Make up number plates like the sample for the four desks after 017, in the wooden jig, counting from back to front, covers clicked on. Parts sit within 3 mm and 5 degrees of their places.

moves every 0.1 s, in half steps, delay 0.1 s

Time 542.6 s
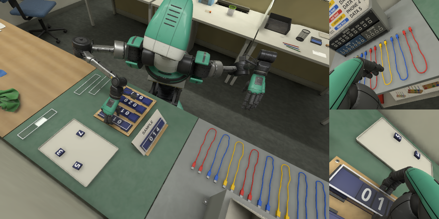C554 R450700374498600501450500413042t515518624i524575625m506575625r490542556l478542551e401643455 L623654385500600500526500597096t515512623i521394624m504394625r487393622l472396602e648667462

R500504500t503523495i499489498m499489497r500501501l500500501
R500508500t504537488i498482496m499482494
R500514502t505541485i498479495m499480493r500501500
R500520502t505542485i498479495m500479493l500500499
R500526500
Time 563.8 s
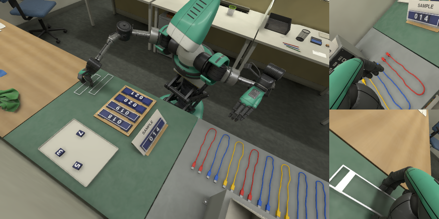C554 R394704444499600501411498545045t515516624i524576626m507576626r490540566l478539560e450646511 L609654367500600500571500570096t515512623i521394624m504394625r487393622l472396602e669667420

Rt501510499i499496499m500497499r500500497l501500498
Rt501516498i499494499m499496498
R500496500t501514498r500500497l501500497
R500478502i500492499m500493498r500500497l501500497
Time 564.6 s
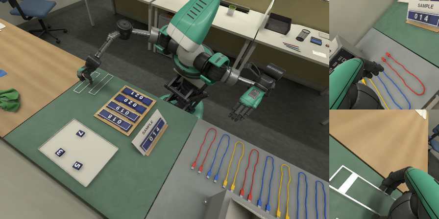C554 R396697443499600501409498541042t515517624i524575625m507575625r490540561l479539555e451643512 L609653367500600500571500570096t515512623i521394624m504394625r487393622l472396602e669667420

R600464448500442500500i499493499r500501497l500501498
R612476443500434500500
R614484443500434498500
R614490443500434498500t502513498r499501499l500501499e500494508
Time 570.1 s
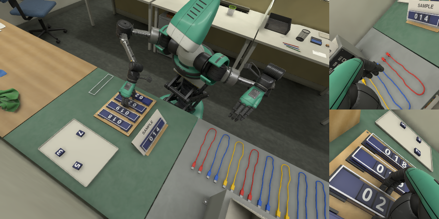C554 R468701406499600500450500413048t514514624i523577626m506577625r490543556l478542551e452642508 L609653367500600500571500570096t515512623i521394624m504394625r487393622l472396602e669667419

Rt500499500r500498507l501498506
Rm500504500l500499503
R500490500t501502500r500501503l500500503
R500472500m500504501r500500502l500500502e503486503
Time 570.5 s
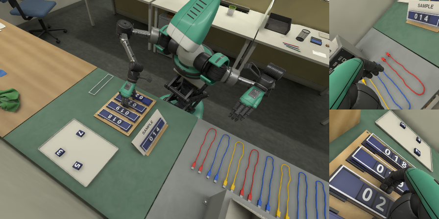C554 R468700406499600500450500413054t515512624i523581626m506581625r490541563l478540556e452642508 L609653367500600500571500570096t515512623i521394624m504394625r487393622l472396602e669667420

R488458509500510500500m500501501r500500502e503480512
R465454525500526500500m500498500r500499503e503478520
R441464546502548500500r500499501l500500501e499482531
R420472559502564500500r500499501e500484535
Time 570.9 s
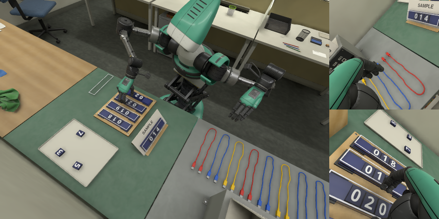C554 R464693409499600500441500419054t515513624i523581626m506582625r490541566l478540558e452639510 L609654367500600500571500570096t515512623i521394624m504394625r487393622l472396602e669667420

R412486569502574501500m500499500e499492531
R407494573502576501500l501499501e499496529
R406502571502578501500e499496523
R404506571500578502500
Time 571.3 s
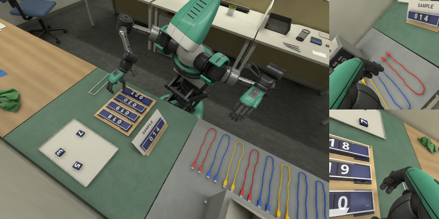C554 R447690422499600501409500458053t515513624i523581626m506581625r490540566l479539559e452637516 L609654367500600500571500570096t515512623i521394624m504394625r487393622l472396602e669667420

R407512573502578501500
R407518573502578500500
R412524567502574500500e496510499
R418530562502566501500e497510497
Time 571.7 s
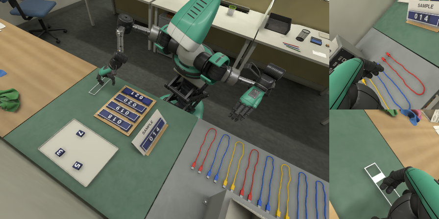C554 R428692436500600500400500510053t515513624i523581626m506581625r490540566l479539560e451638520 L609654367500600500571500570096t515512623i521394624m504394625r487393622l472396602e670666420

R436530549502552501500e497512497
R457528533500536502500e497512497
R476520518500522502500
hold
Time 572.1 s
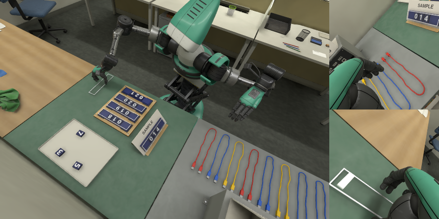C554 R417697445499600501409499541053t515513624i523581626m506581625r490540566l479539560e451641519 L609653367500600500571500570096t515512623i521394624m504394625r487393622l472396602e669667420

R499504502
hold
hold
R500514500
R500528500
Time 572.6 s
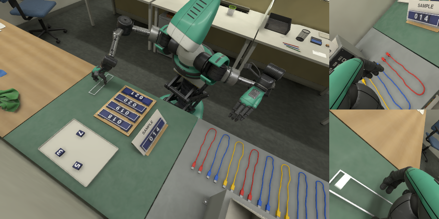C554 R416698446499600501410498543053t515513624i523581626m506581625r490540566l479539560e451641519 L609654367500600500571500570096t515512623i521394624m504394625r487393622l472396602e669667420

R500530500
R500520500
R500508500
hold
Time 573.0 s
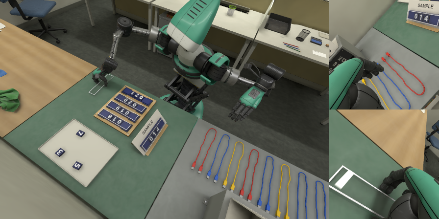C554 R416703446499600501410498543053t515513624i523581626m506581625r490540566l479539560e450643518 L609654367500600500571500570096t515512623i521394624m504394625r487393622l472396602e669667420

hold
Rt500503500i501497500m500497500
Rt500505500i501495500m500495500
Rt500505500i500495500m500495500
Rt500504500i500495500m500495500
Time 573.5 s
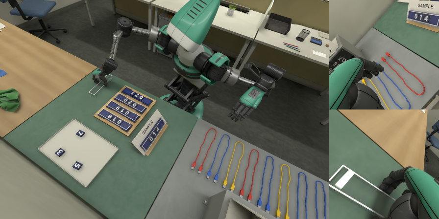C554 R416704446499600501410498543048t515515624i524578626m506578625r490540566l479539560e450643518 L609654367500600500571500570096t515512623i521394624m504394625r487393622l472396602e669667420

Rt500499500i500494500m501500500
Rt500504500i500498500m500498500
Rt500510499i499497499m500497499r500500498l500500498
Rt501515498i499496499m499494498r500500497
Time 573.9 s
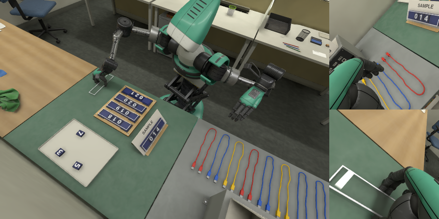C554 R416704446499600501410498543045t515515624i524574626m507576625r490540566l479539560e450643518 L609654367500600500571500570096t515512623i521394624m504394625r487393622l472396602e669667420

R500496500i499495499l501500497
R500480500t501514498i499493499m500493498r500500497
R504460499500498500500t501513498r500500497l501501497
R521444493500484500500r500500497
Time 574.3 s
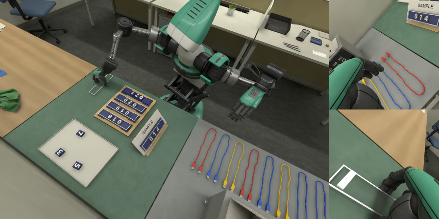C554 R416703446499600501410498543043t515518624i523575625m506575625r490540563l479539557e450643518 L609654367500600500571500570096t515512623i521394624m504394625r487393622l472396602e669667420

R543442483500470500500r500500497l500500498e504476517
R568450475500452500500i500493499r500500497l500500498e508474523
R584464467500442500500e506480523
R592476465500436500500e504488517
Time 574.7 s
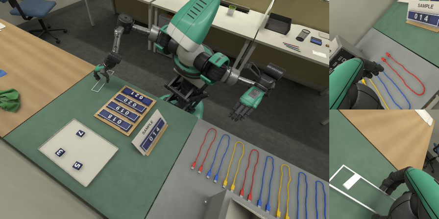C554 R423692443499600501403498526043t515518624i523575625m506575625r491540559l479540554e451639521 L609653367500600500571500570096t515512623i521394624m504394625r487393622l472396602e669667420

R594484464500436500500t500513498r499501498l500501498e502492518
R592490465500434498500e503494512
R592496465500434498500
R592502463500434498500r500502499l500501499
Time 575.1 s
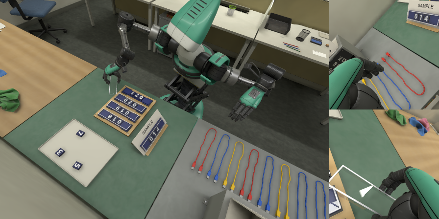C554 R442689435498600501402498481042t515518624i524575625m506575625r490540557l479541552e452636524 L609653367500600500571500570096t515512623i521394624m504394625r487393622l472396602e670666420

R594504462500436498500
R594508464500436498500
R592514465500436498500e499502488
R584520467500440498500e497502488
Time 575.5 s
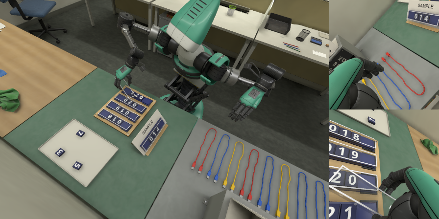C554 R460689428498600501420499441042t515518624i524575625m507575625r490542556l478542551e452637524 L609653367500600500571500570096t515512623i521394624m504394625r487393622l472396602e669667420

R573524471498448499500e499504486
R552524479498462499500
R536524487500474498500
R517514492
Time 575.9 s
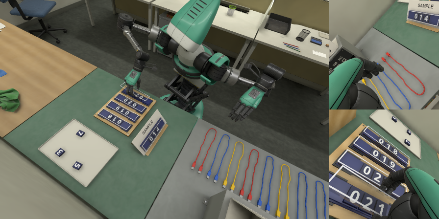C554 R475694422498600500446500416042t515518624i524575625m507575625r490542556l478542551e452638520 L609654367500600500571500570096t515512623i521394624m504394625r487393622l472396602e669667420

R505506497500496498500
R500500500
Rt502513498r500501499
hold
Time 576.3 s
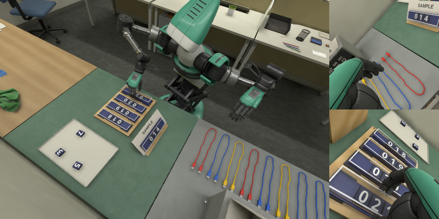C554 R477696421499600500451500413042t515518624i524575625m507575625r490542556l478542551e451639520 L609653367500600500571500570096t515512623i521394624m504394625r487393622l472396602e669667420

R500504502495502503500
R504510507483502508500
R504514509482502511500
R504512507
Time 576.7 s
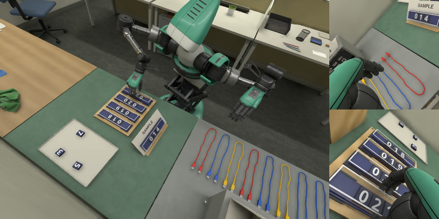C554 R477697422497600496450495413042t516517624i524575625m506575625r490543556l478542551e451640521 L609654366500600500571500570096t515512623i521394624m504394625r487393622l472396602e669667420

R500510500
R499506496500500500500
R496504493505500497500
R496504493514500490500
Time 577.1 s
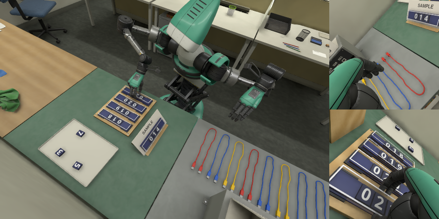C554 R478699422494599491450490414042t516517624i524575625m506575625r490543556l478542551e451641522 L609654367500600500571500570096t515512623i521394624m504394625r487393622l472396602e669667420

R497504495518500489500
R499502496
hold
hold
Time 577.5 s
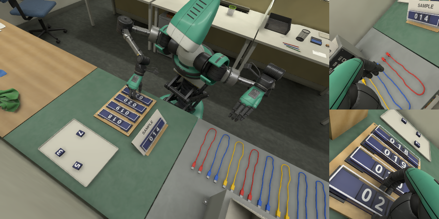C554 R477700421499600501450500413042t515517624i524575625m507575625r490543556l478542551e451641519 L609654367500600500571500570096t515512623i521394624m504394625r487393622l472396602e669667420

hold
R500502500t501518497i499491499m500492499r499500501l500500501
R500506500t502531491i498485496m499486496
R500514502t504542485i498479495m499480494
R500520502i498479494m499480493
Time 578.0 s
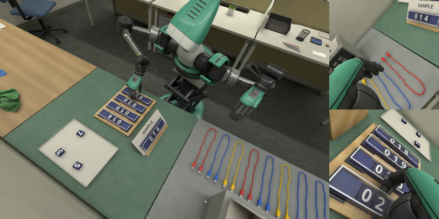C554 R477700421499600500450500413042t515518624i524574625m507574625r490543556l478542551e451641519 L609653367500600500571500570096t515512623i521394624m504394625r487393622l472396602e669667420

R500526502t505542484i498478494m499479493
R500530500r500500499
R498532500t504542484l500500499
R499528502e500500498
